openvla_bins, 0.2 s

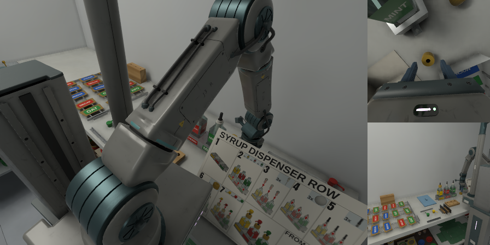R 238 153 759, -6 76 64, 91 -22 35, 60. Base. Camera 648, 6 -76 -64

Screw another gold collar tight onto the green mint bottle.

126 141 139 128 128 128 140 128 128 128
